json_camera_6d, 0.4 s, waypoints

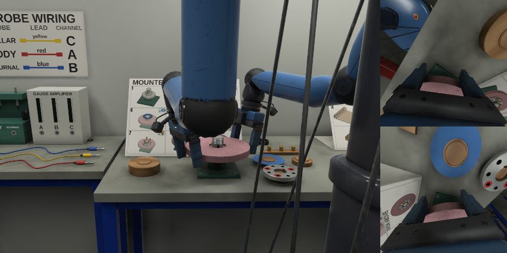R 175 67 999, -17 97 14, 52 21 -83, 81. L -3 94 894, 16 93 34, -52 -21 83, 80. Base. Camera 379, 1 -97 -25
{"right": {"position": [0.175, 0.067, 0.999], "rotation": [0.839, 0.071, 0.540, 0.516, 0.211, -0.830], "gripper": 0.081}, "left": {"position": [-0.003, 0.094, 0.894], "rotation": [-0.837, 0.311, -0.450, -0.522, -0.211, 0.826], "gripper": 0.080}, "base": [0.000, 0.000, 0.000]}

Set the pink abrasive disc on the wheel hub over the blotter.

{"right": {"position": [0.173, 0.071, 0.999], "rotation": [0.834, 0.082, 0.545, 0.519, 0.214, -0.827], "gripper": 0.080}, "left": {"position": [-0.002, 0.099, 0.896], "rotation": [-0.839, 0.324, -0.438, -0.516, -0.217, 0.828], "gripper": 0.079}, "base": [0.000, 0.000, 0.000]}
